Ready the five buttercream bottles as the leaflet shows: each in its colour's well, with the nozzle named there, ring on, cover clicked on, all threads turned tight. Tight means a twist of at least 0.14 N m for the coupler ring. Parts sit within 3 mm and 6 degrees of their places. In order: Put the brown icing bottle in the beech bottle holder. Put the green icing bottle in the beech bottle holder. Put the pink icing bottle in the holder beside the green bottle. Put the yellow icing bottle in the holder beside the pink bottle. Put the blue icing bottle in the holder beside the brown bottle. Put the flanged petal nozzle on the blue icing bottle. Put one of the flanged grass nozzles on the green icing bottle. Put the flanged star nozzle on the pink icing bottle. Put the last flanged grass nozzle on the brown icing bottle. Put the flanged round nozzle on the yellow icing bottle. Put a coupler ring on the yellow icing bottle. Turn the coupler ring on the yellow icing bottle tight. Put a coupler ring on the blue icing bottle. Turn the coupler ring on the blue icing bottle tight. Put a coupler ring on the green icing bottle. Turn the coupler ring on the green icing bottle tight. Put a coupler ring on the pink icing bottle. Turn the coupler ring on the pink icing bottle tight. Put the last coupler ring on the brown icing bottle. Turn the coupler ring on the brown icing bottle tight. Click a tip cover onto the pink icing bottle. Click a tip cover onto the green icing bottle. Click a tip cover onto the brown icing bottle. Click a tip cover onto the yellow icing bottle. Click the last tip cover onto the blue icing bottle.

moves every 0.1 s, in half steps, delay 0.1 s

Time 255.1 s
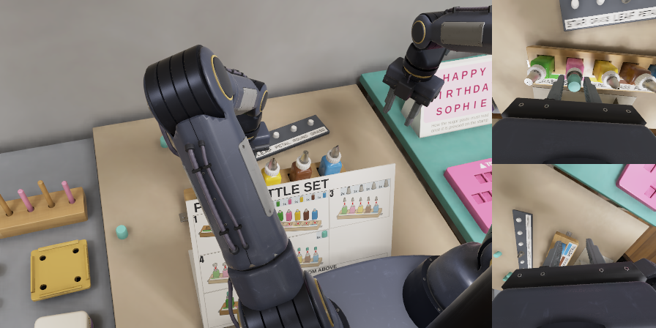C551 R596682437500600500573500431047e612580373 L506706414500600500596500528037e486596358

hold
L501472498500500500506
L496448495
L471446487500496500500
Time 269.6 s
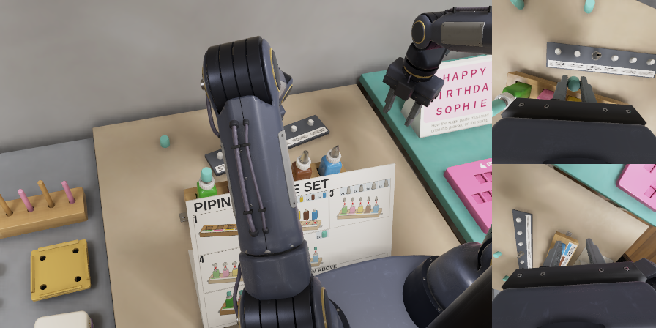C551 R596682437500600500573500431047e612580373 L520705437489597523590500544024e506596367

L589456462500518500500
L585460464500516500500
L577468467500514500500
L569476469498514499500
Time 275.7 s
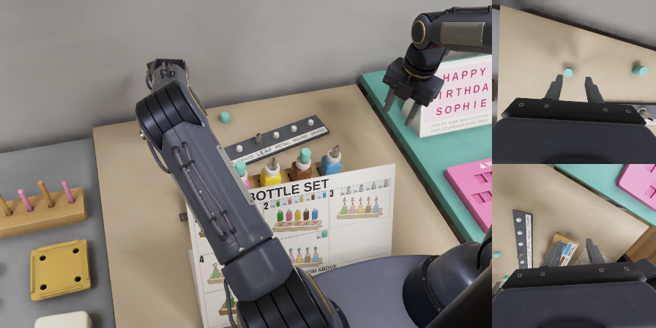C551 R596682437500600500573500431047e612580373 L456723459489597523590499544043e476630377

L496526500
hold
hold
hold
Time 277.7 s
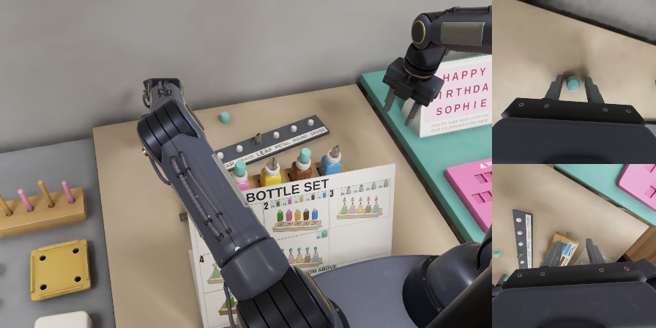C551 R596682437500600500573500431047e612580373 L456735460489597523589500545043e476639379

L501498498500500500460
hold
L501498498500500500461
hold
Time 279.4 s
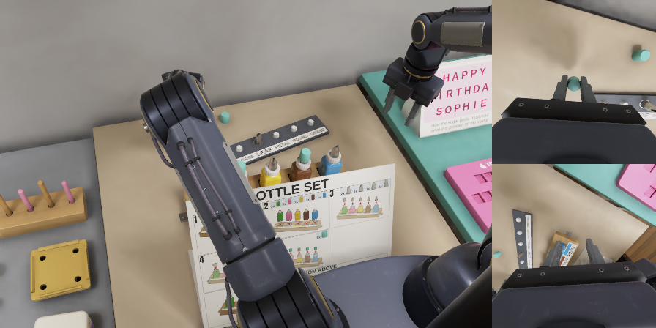C551 R596682437500600500573500431047e612580373 L475720449489597524592500540024e482615372

L596446445500508500500
L593450446500506500500
L595448447500506500500
L593448446498506499500
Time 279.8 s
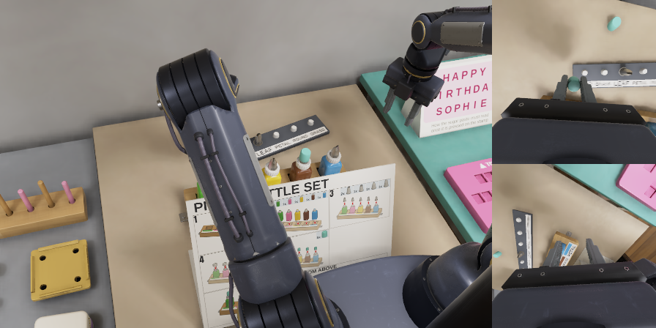C551 R596682437500600500573500431047e612580373 L495709438490596525593500536024e491600365

L592450448498506499500e532454465
L592452448498508499500
L588454450500508500500
L583460452500506500500
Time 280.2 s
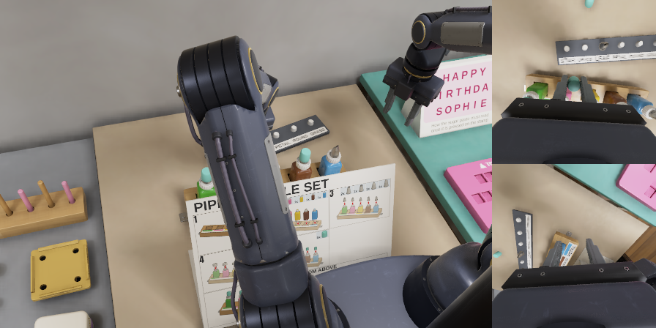C551 R596682437500600500573500431047e612580373 L513699428492597525595500531024e499590358

L573470458499504502500
L554490468498504499500
L534506480
L515512490
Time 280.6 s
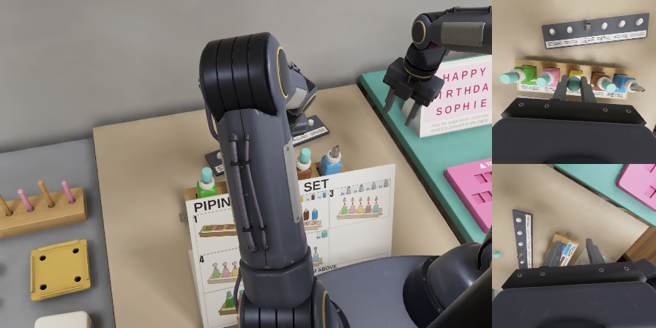C551 R596682437500600500573500431047e612580373 L524696421492597524596500529024e504587355

hold
hold
hold
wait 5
L497514496
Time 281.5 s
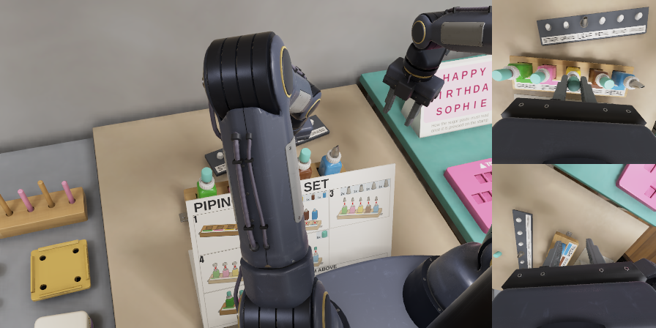C551 R596682437500600500573500431047e612580373 L526697421493597524596500528024e504587355

L498532495
L498542495
L500538496
L499530497
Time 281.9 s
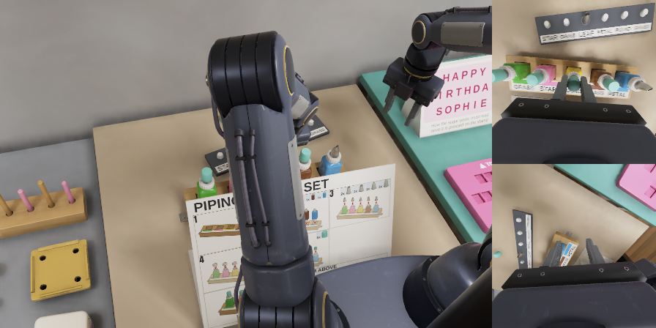C551 R596682437500600500573500431047e612580373 L525704420493597524596500528024e506589359

L501520498
hold
L499518497
hold
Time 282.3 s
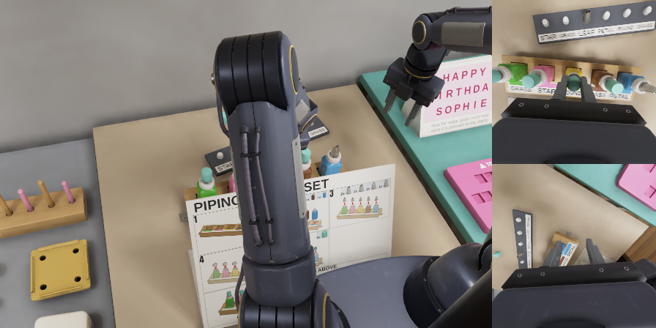C551 R596682437500600500573500432047e612580373 L525705421493597525596500528024e507590360

hold
L499508497
L499500497497500501513
hold
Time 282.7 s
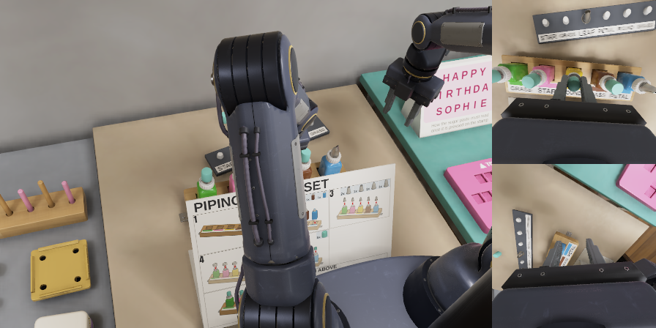C551 R596682437500600500573500431047e612580373 L525705421492597524596501528024e506590360

L499500497500500500500
L500500496
hold
hold
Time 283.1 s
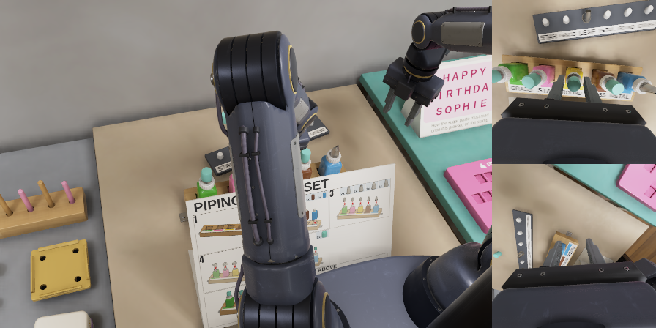C551 R596682437500600500573500431047e612580373 L525705420493597524596500528037e507590360

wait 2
R500474500 L499470497500500500506
R499446502 L498448504502502501500
R496422512 L486456531504504500500
R494418524 L471486562508504502500
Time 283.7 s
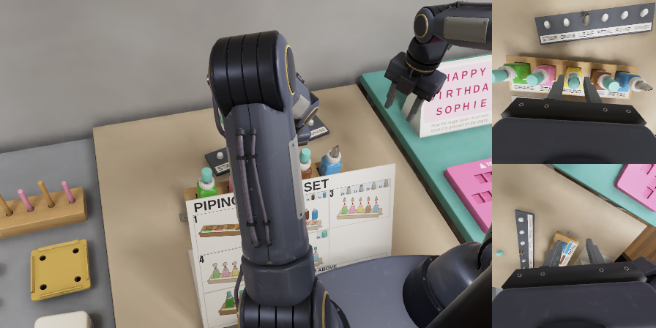C551 R596672438500600500573500431047e614578370 L524698423493596526596500527043e504588356

R489424549 L461512584510506503500
R486434563 L457524593510508503500
R486462559 L456532594512508502500e478554554
R491486543 L457534595512508502500
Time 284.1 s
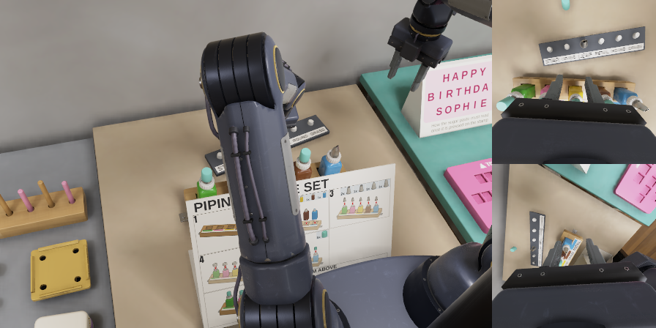C551 R594660448500600500573500431047e611581375 L517702439492595531597500523043e501596366

R496498520 L457536595512508502500
L457536597512508502500
L457534593514508503500
L458536593514508503500
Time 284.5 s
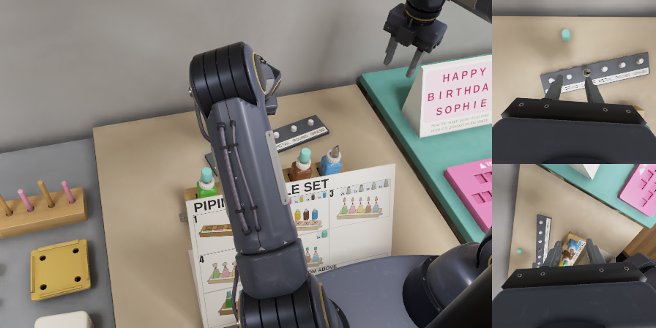C551 R593659452500600500573500431047e610582377 L508709459493592539598500518043e497610376

L461536588512506502500
L463536585512506499500
L468534576512506499500
L469538565511506501500
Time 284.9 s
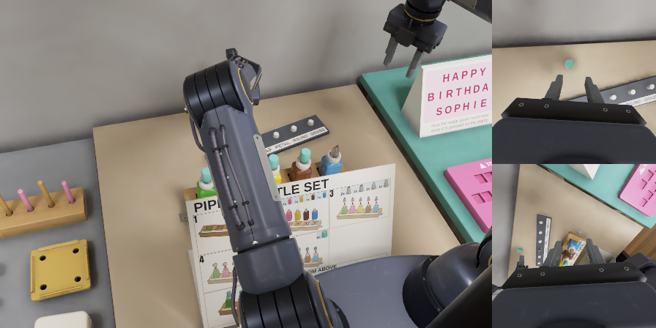C551 R593659452500600500573500431047e610582377 L499717477494588546599500513043e493627384

L483540541
L493538517
L501524503
L501508498
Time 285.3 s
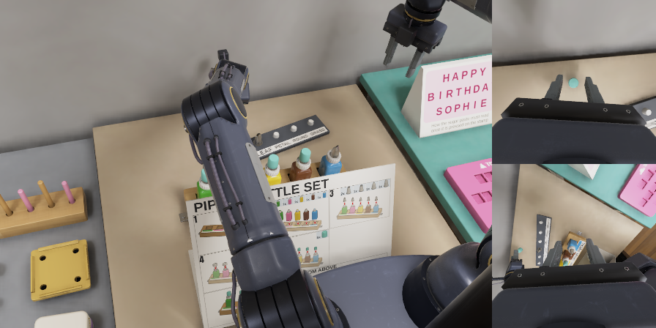C551 R593659452500600500573500431047e610582377 L496726485494587549599500511043e493636387

hold
hold
L501498498
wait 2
L502516496
L503536495
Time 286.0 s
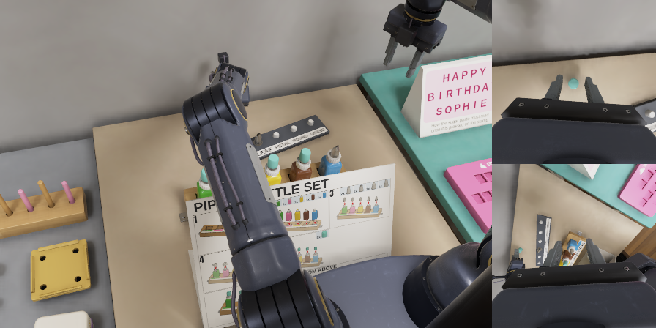C551 R593659452500600500573500431047e610582377 L496726485494587550599500511043e493637387

L501544494
L500534496
L499518497
hold
